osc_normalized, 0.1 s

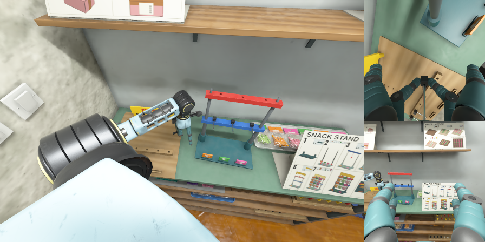R 331 -378 473, 74 67 -5, 67 -74 0, 112, tips 19 -66 131, 19 66 131, -19 66 131, -19 -66 131. L 402 392 141, 6 12 -99, -41 -90 -13, 112, tips 19 84 122, 19 -84 121, -19 -14 132, -19 14 132. Base. Head 48 50. Camera 103 57 750, 43 48 -77, 74 -67 0

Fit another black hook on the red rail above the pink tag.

[0.000, 0.000, 0.000, 0.000, 0.000, 0.000, -1.00, 0.000, 0.000, 0.000, 0.000, 0.000, 0.000, 0.000, 0.000, 0.000, 0.000, 0.000, 0.000, 0.012, -0.116, 0.117, -0.002, -0.113, 0.063, -1.00, 0.000, 0.000, 0.000, 0.000, 0.000, 0.000, 0.000, 0.000, 0.000, 0.000, 0.000, 0.000, 0.000, 0.000, 0.000, 0.000, 0.000]
